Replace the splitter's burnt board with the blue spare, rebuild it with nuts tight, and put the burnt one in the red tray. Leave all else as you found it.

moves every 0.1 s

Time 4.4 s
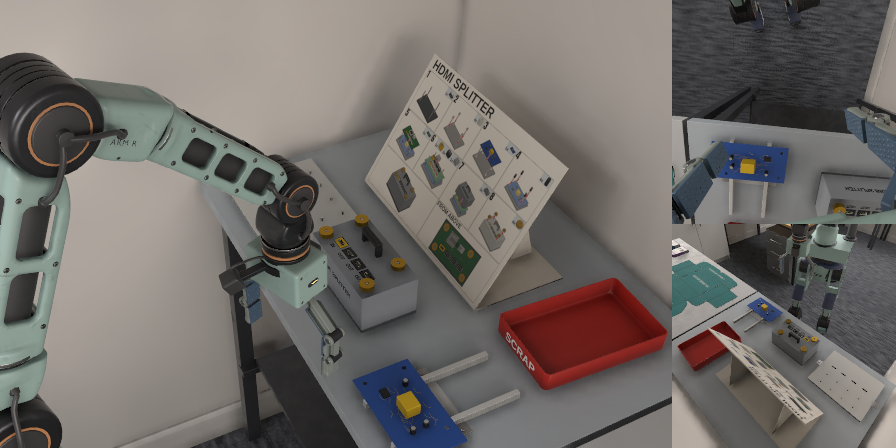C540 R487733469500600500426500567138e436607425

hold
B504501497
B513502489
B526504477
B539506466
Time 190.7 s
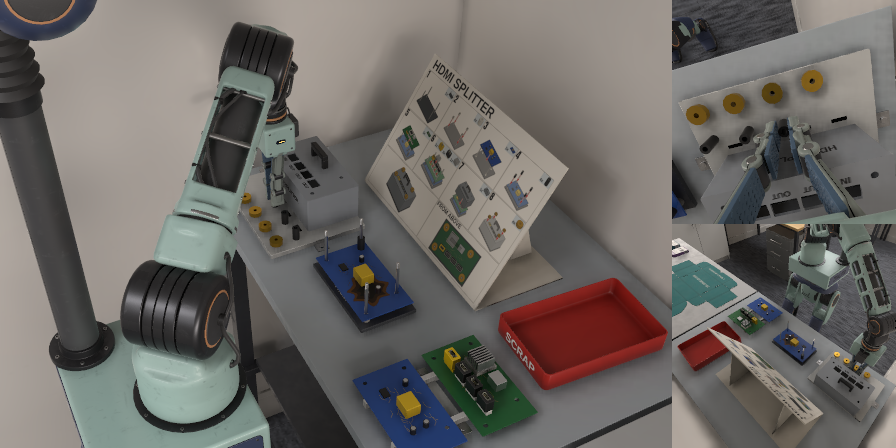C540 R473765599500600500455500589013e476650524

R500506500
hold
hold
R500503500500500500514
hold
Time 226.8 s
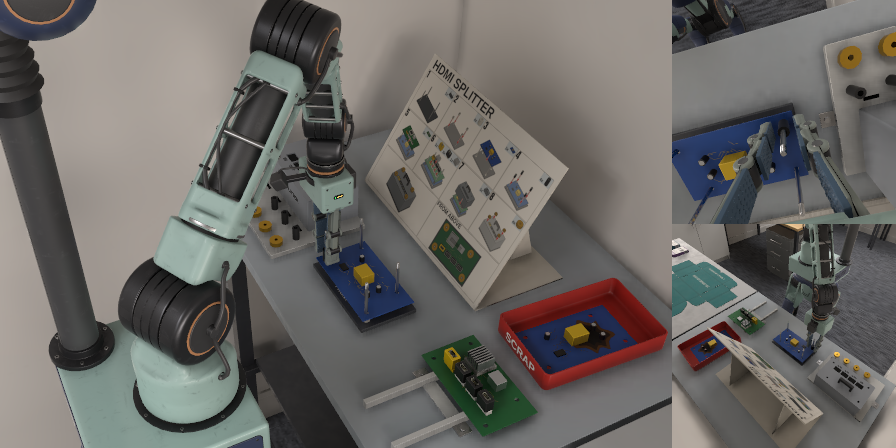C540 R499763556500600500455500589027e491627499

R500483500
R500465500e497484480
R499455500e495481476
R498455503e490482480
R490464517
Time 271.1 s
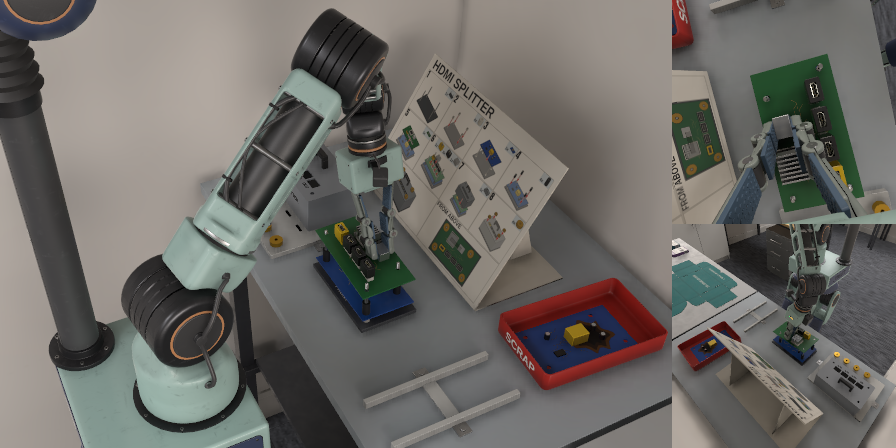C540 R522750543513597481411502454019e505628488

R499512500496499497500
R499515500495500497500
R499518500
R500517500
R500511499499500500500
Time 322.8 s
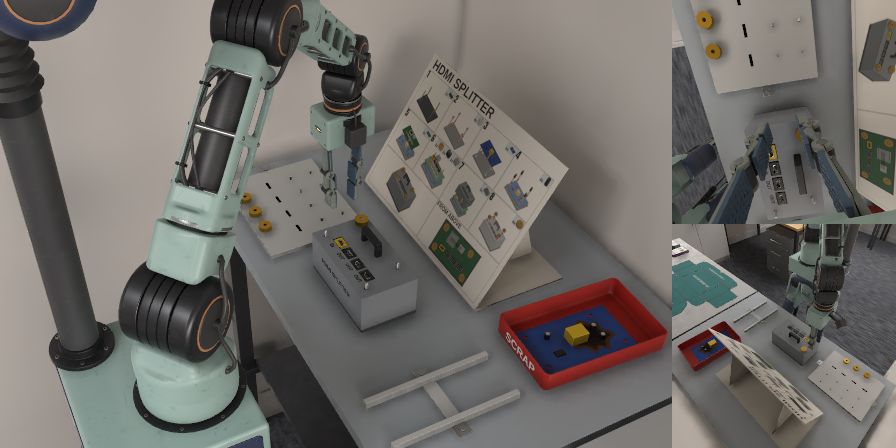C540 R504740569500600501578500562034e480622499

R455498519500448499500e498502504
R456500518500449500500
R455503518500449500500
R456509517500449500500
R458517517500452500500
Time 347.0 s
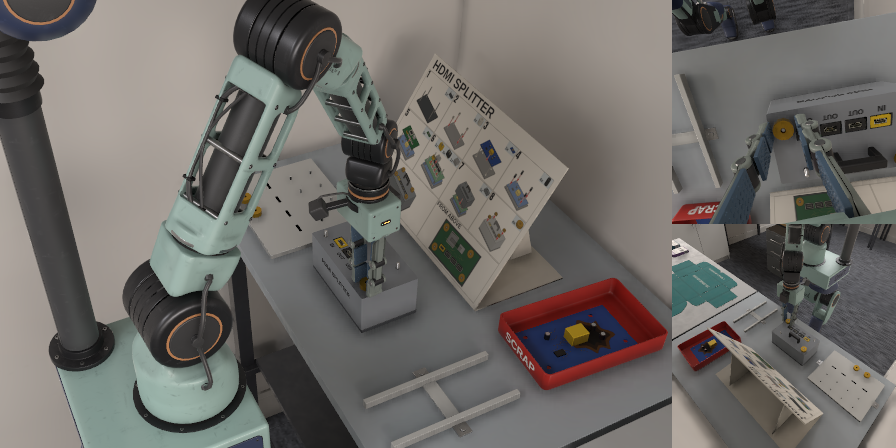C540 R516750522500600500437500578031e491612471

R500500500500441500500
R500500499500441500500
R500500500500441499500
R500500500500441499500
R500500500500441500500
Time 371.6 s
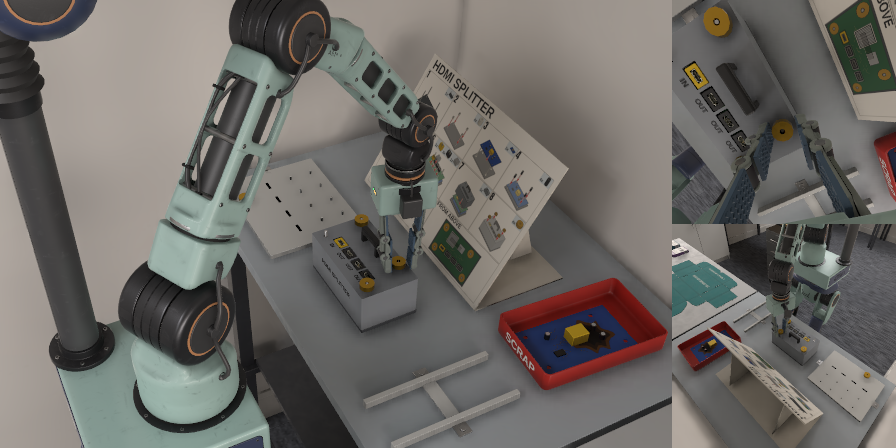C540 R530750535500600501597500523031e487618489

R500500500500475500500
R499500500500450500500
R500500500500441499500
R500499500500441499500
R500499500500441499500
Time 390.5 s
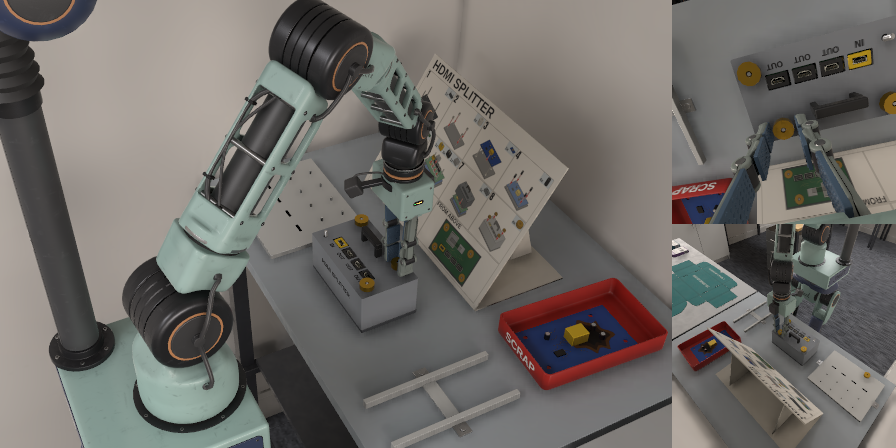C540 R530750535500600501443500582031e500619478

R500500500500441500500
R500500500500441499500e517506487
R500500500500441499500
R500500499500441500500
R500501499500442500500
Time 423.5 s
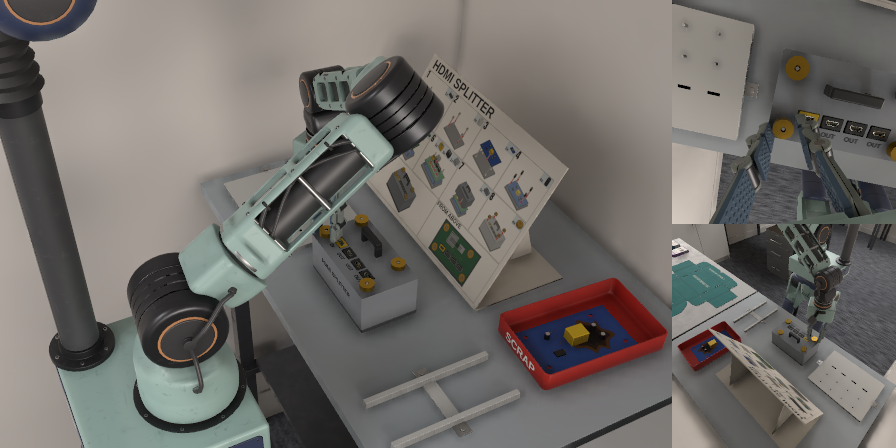C540 R499750556500600500587500451031e521640480

R500500500500465500500
R500500500500488500500
hold
R500500500500504500500
R500500500500525500500
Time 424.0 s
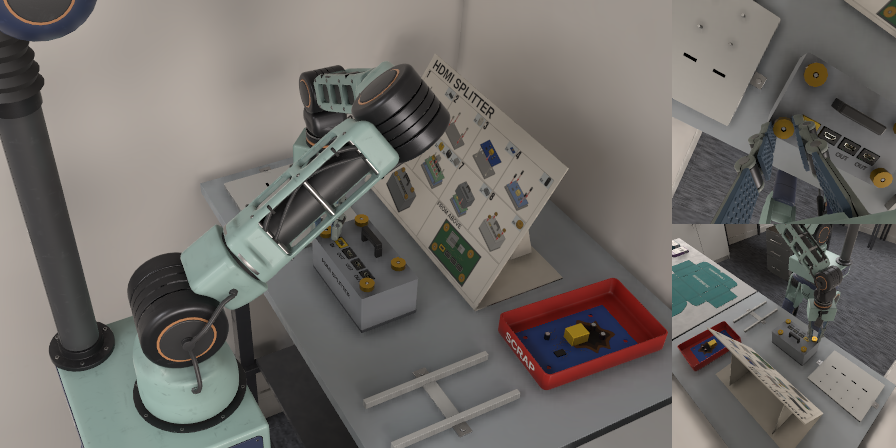C540 R499750556500600500593500464025e523642480

R500500500500548500500e489487503
R500500500500558500500
R500500500500558501500
R500501500500559501500
R500501500500559500500
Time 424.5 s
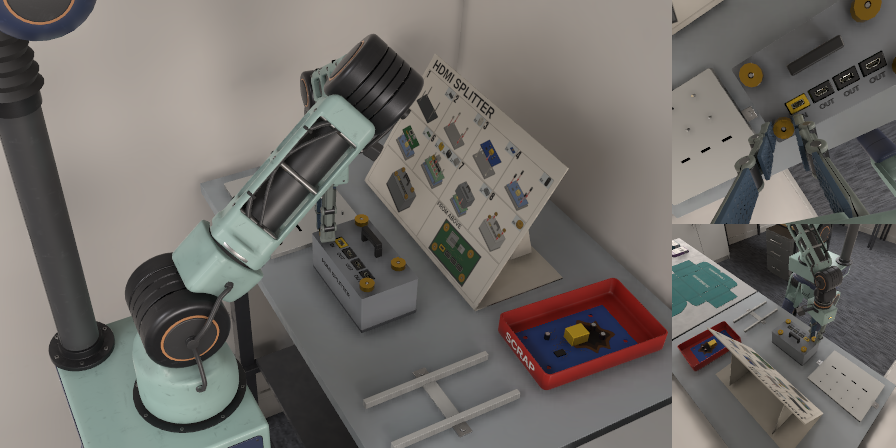C540 R499750556500600501511501401025e515634482

R500501500500559500500
R500501499499559500500
R500501499499559501500e483489507
R500501499499559501500
R500501499499559501500
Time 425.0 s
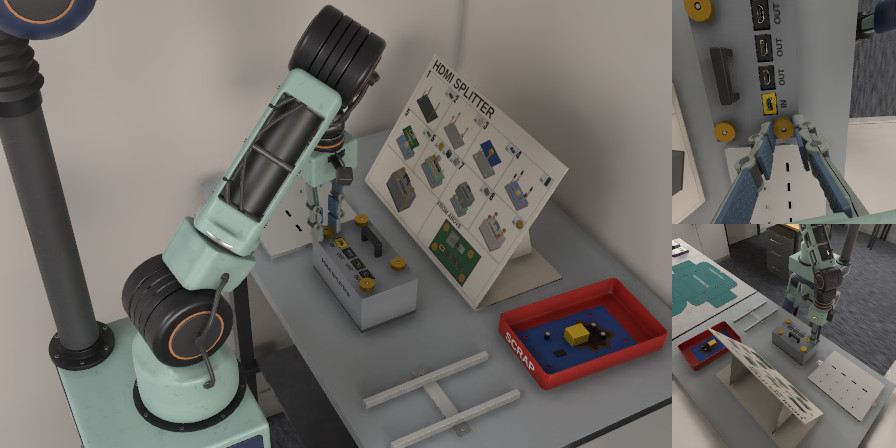C540 R499750556500600501415500447025e504626486

R500501499499559501500
R500501499499558501500
R499501499499559501500e483494507
R499501499499559501500
R499501499499559501500
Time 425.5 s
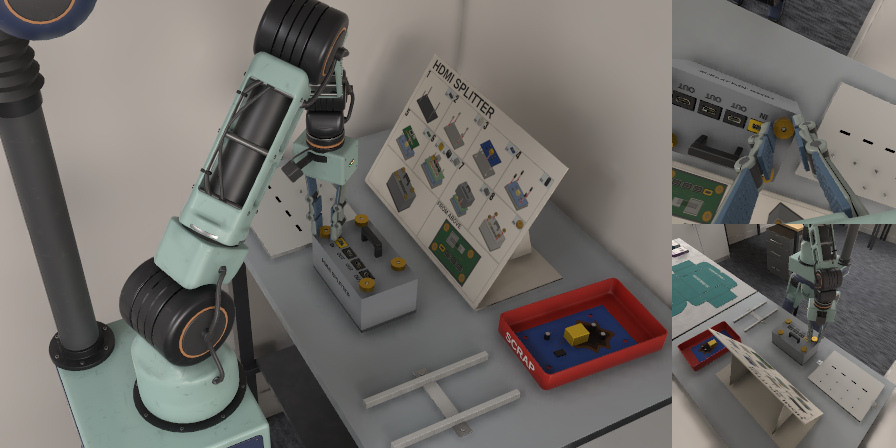C540 R499750556500600501415500553025e493622490

R499501499499559501500
R499501499500560501500
R499501499500558501500
R499501500500558501500
R499501500500559501500e485499506
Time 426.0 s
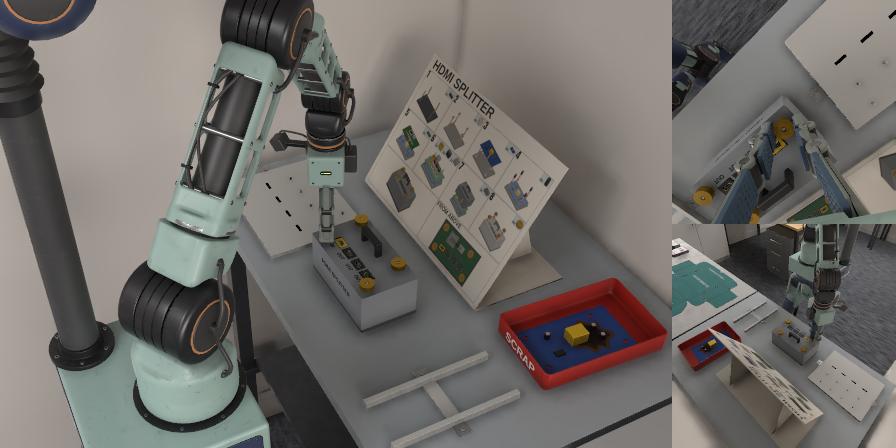C540 R499750556500600501500499600025e483619494

R499501500499559500500
R499501500499558500500
R499501500500554501510
R499501500500534501506
R501500500500512500500
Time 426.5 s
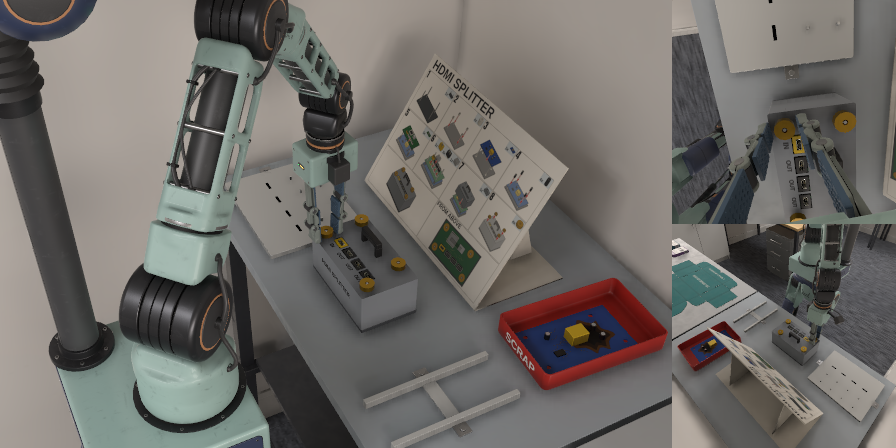C540 R499750556500600501583500556031e476619497

hold
hold
hold
R499500500500475500500
R499500500500450499500
R501500500500442499500e519501494
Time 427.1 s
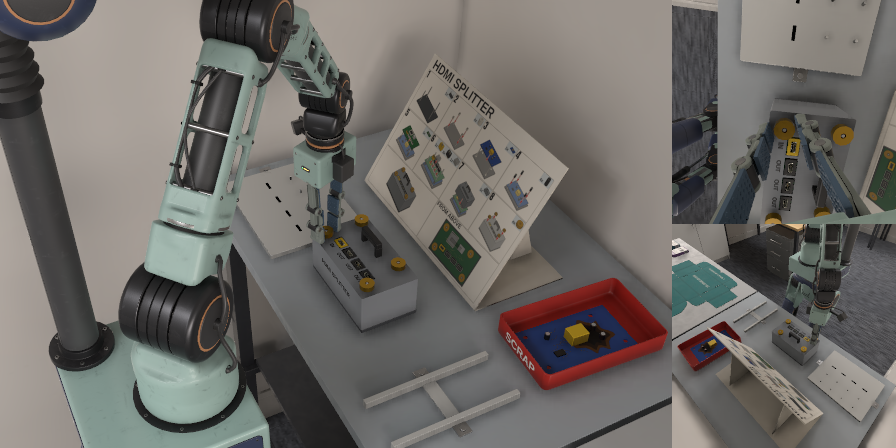C540 R499750556500600501557499582031e478619496

R500500501500442499500
R500500501500441500500
R499500500500440500500
R500500500500441499500
R500500499500441499500
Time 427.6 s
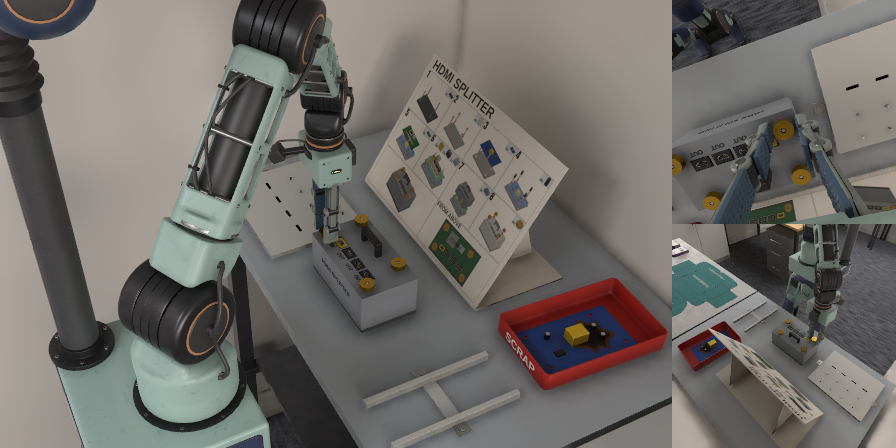C540 R499750556500600501461499592031e488620492

R500500500500442500500
R500500500500442500500e521507492
R500500500500441499500
R500500499500441499500
R500500500500441500500
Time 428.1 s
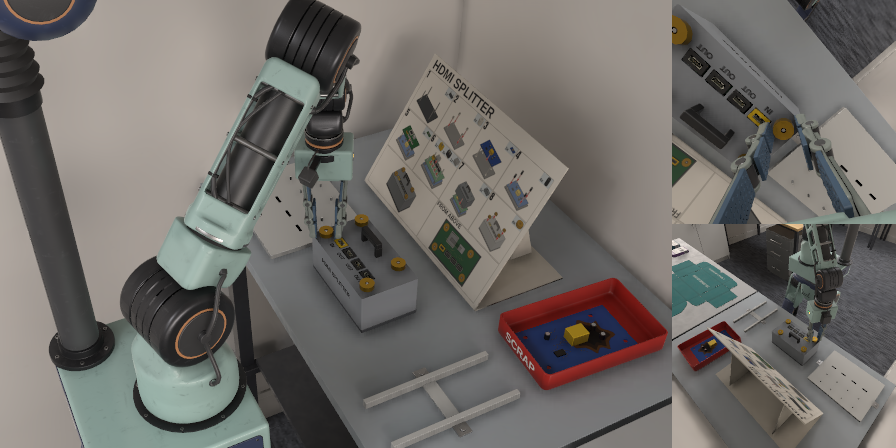C540 R499750556500600501400500504031e498623488

R500501500500442500500
R500500500500441499500
R499500499500441499500e522513493
R500500499500441500500
R501501499500441500500
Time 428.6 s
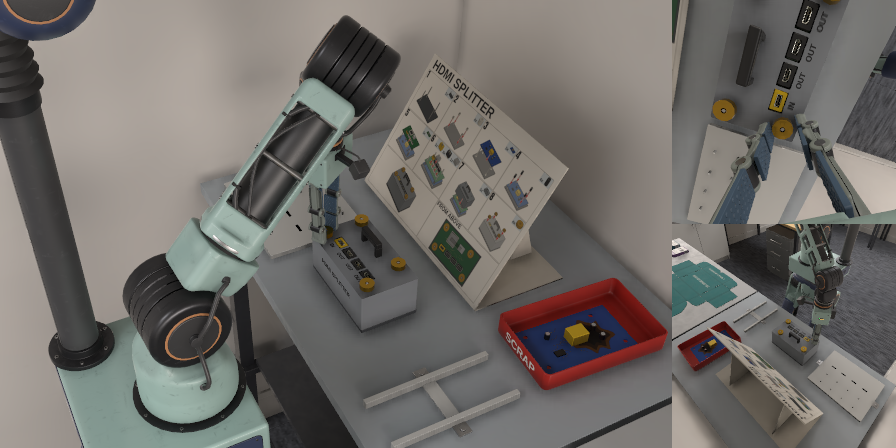C540 R499750556500600501452501412031e509629484

R500500500500441499500
R500500500500441499500
R500500500500441500500
R501500500500441500500
R500500500500441499500e518519494
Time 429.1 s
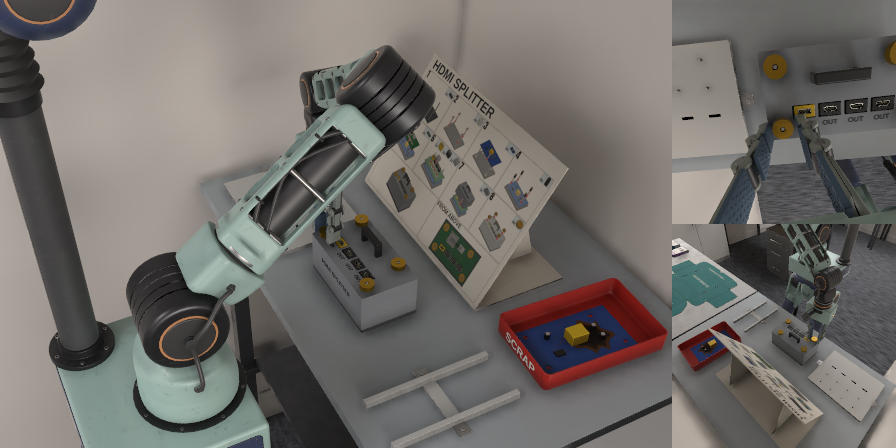C540 R499750556500600500567500426031e519638481

R500501500500445499483
R501501500500467500500
R500500500500489500500
hold
R500500500500500500500
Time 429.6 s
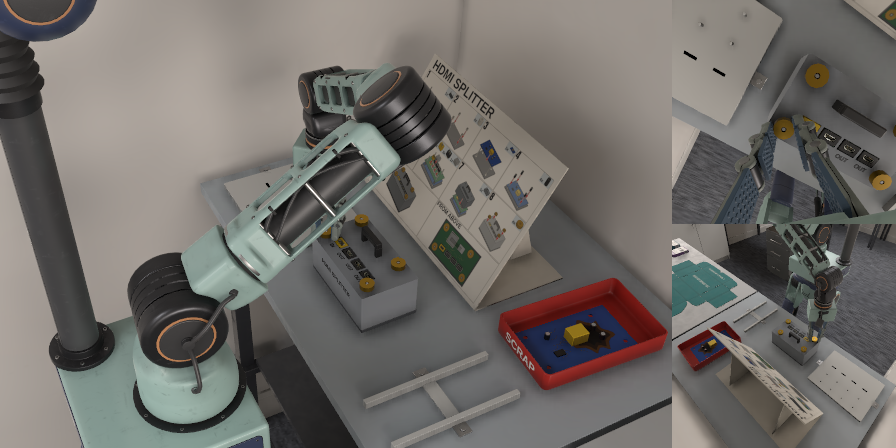C540 R499750556500600500595500470024e523643480

hold
R500500500500504500500
R500500500500525500500
R500500500500547501500
R500500500500557501500
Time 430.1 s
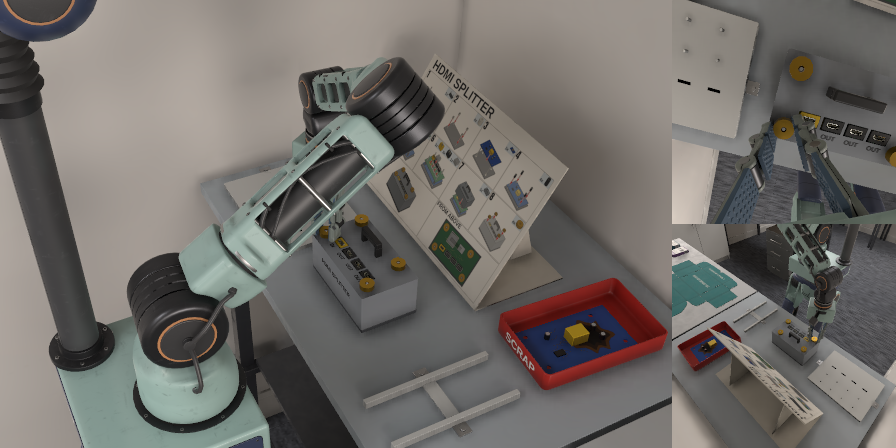C540 R499750556500600500578500438024e520639481

R500500500500559500500e484484505
R500500500500559500500
R500500500500559501500
R500500500500559501500
R500500499499559501500
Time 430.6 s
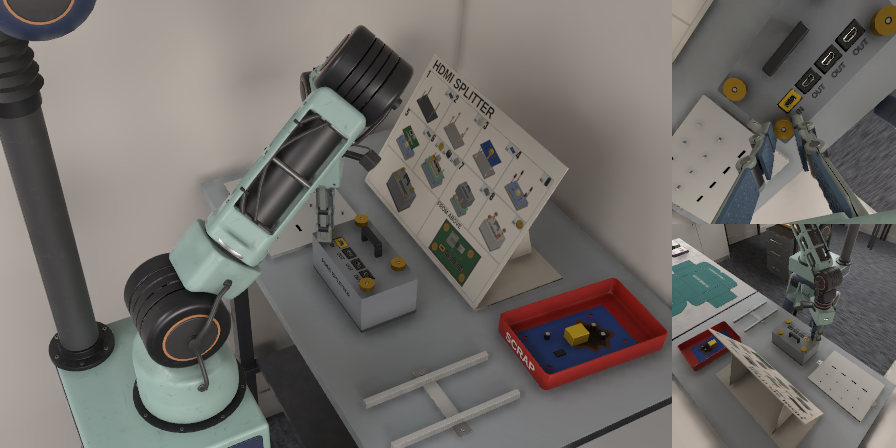C540 R499750556500600501478501402023e510630484

R500500499499560500500
R500500499499559500500
R500500499499559501500e483491507
R500500499499558501500
R500500499499559501500
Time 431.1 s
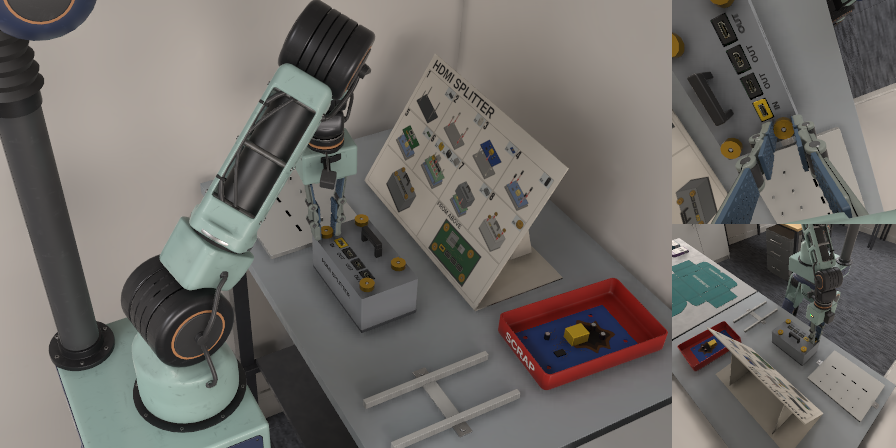C540 R499750556500600501406500467023e499624488

R499500499499560501500
R499500499499558501500
R499500499499558501500
R499500499500559501500e486496506
R499500499500559501500
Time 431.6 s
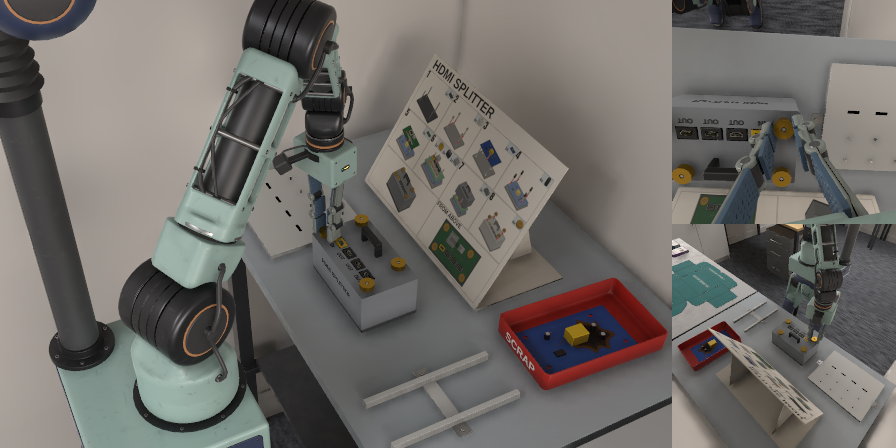C540 R499750556501600501430500571023e489621492

R499500499500559501500
R499500499500559501500
R499500500500558501500
R499500500500557501500
R499500500500546501500
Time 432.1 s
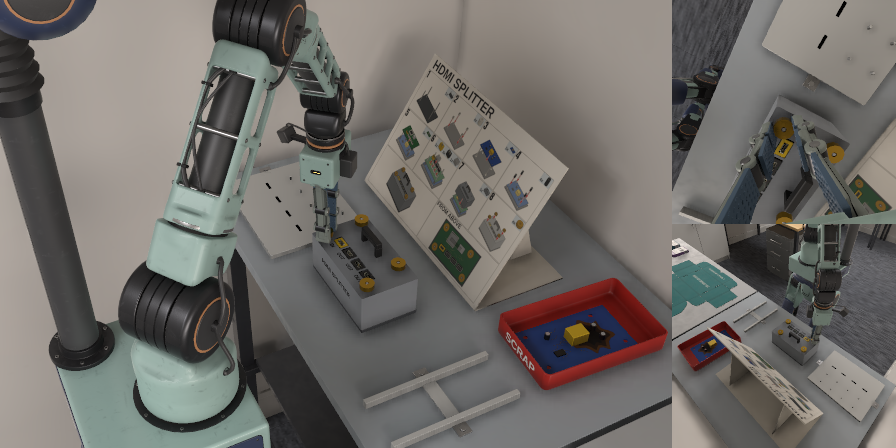C540 R499750556500600500533500594023e480619495

R499500500500533500500
R499500500500528500500
R500500500500527500500
R500500500500527500500
R500500500500528500500
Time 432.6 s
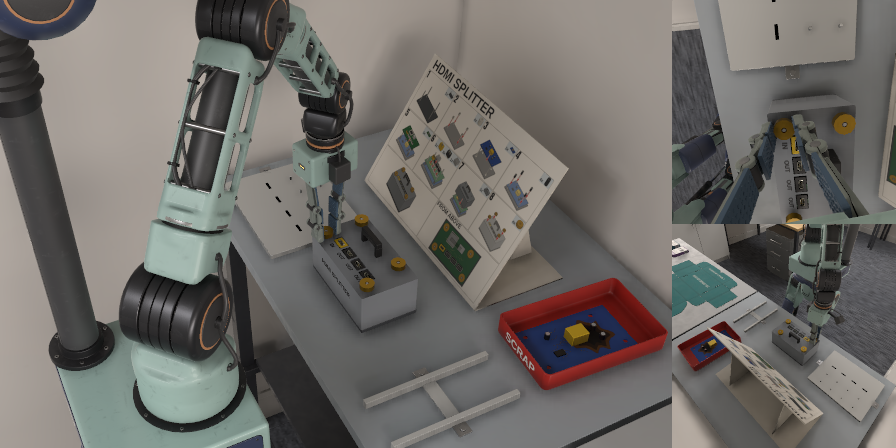C540 R499750556500600500583500556024e475619497

R500500500500528500500
R500500499500526500500
R500500500500516500500
hold
R500500500500501500500
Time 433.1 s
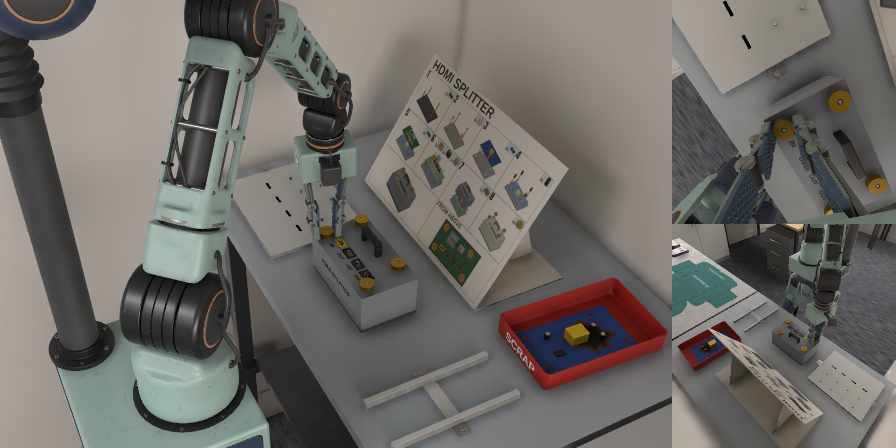C540 R499750556500600500597500524025e472619498

hold
R500500500500500500510
R500500500500500500509
hold
hold
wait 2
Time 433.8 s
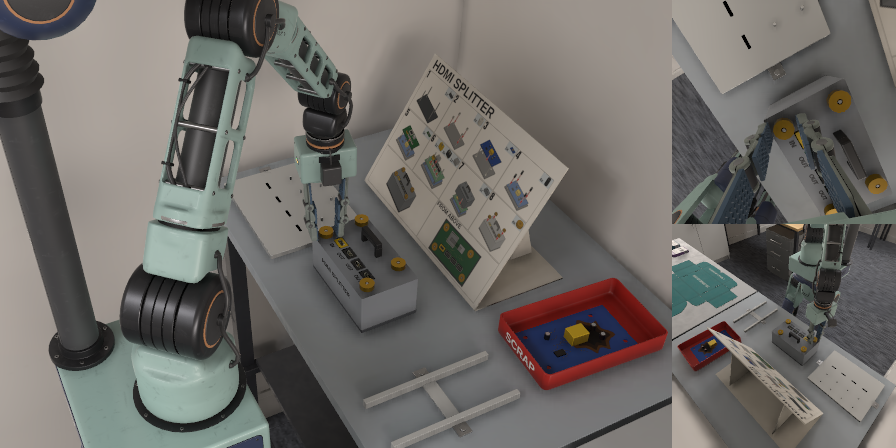C540 R499750556500600500597500524034e472619498

R500487500
R500472500500500500515
R500463499500498500500e497487479
R500460500500497500500
R501458500500496500500
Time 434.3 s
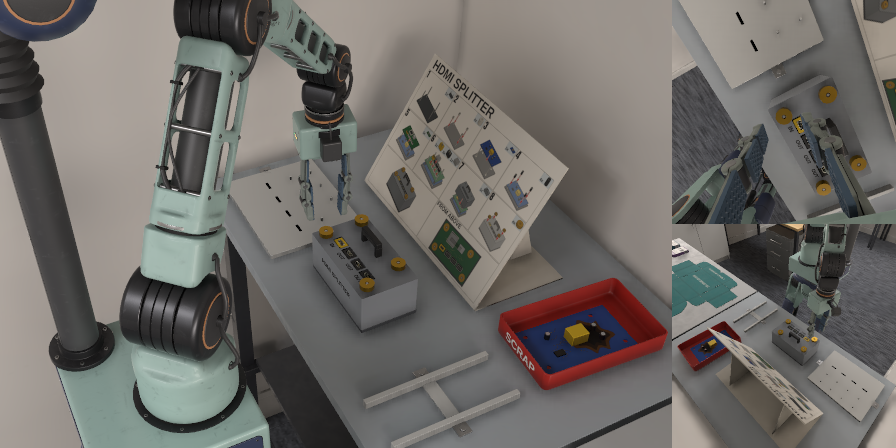C540 R499735556500600501597500526049e471614490

R500459500500495500500
R500465500499495500500
R500475500499496500500
R500487500
R500496500
